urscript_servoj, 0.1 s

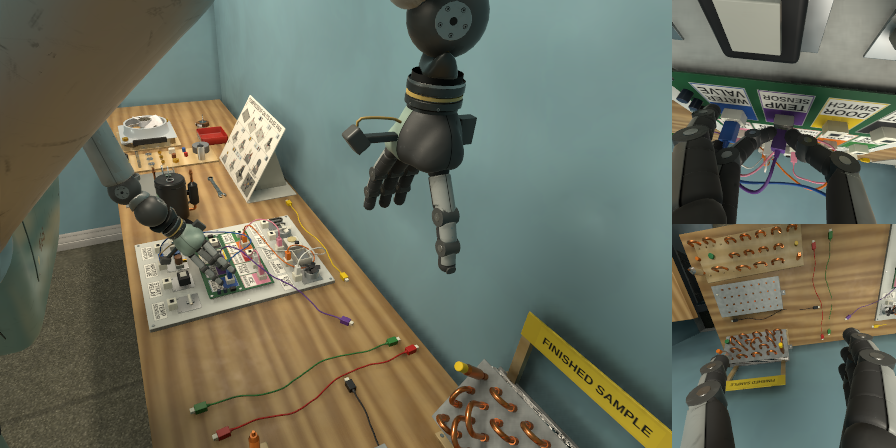R joints 141 20 -127 93 -72 46 65, 538 -148 522, 0 0 -100, 0 100 0, 126, tips 0 -75 145, 23 74 147, 0 74 147, -23 74 147. L joints 51 85 -125 102 25 -14 -1, 375 500 49, 64 -4 -77, -2 100 -7, 8, tips 0 10 141, 23 -78 145, 0 -15 146, -23 -79 145. Torso joints 927. Base. Camera 262 -539 807, 34 78 -53, 92 -38 5
servoj([2.4533, 0.3442, -2.2245, 1.6270, -1.2511, 0.7980, 1.1353]) # right
rq_move(0) # right
set_thumb([0.000, -0.075, 0.145]) # right
set_index([0.023, 0.074, 0.147]) # right
set_middle([0.000, 0.074, 0.147]) # right
set_ring([-0.023, 0.074, 0.147]) # right
servoj([0.8838, 1.4830, -2.1771, 1.7842, 0.4283, -0.2435, -0.0093]) # left
rq_move(240) # left
set_thumb([0.000, 0.010, 0.141]) # left
set_index([0.023, -0.078, 0.145]) # left
set_middle([0.000, -0.015, 0.146]) # left
set_ring([-0.023, -0.079, 0.145]) # left
set_torso([0.927])
set_base([0.000, 0.000, 0.0000])

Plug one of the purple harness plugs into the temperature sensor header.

servoj([2.4539, 0.3418, -2.2251, 1.6235, -1.2521, 0.8004, 1.1333]) # right
servoj([0.8924, 1.4888, -2.1681, 1.7966, 0.3993, -0.2552, -0.0109]) # left
rq_move(255) # left
set_thumb([0.000, -0.025, 0.116]) # left
set_middle([0.000, 0.042, 0.091]) # left
set_ring([-0.023, -0.078, 0.145]) # left
set_base([0.000, 0.000, 0.0002])
